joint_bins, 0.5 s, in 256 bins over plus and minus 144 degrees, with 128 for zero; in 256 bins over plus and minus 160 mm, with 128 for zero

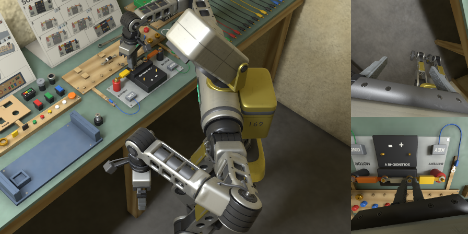R joints 46 87 -47 122 -92 90 -113, 331 -369 946, 0 1 -100, 53 85 0, 15. L joints 1 115 23 126 -56 93 -139, 293 312 1115, 0 0 -100, 0 -100 0, 110. Torso joints 413. Base. Camera 277 1031 2279, -6 -64 -76, -100 5 4

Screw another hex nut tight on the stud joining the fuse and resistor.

127 128 128 128 128 127 83 35 128 128 128 128 128 128 128 255 128 128 128 128
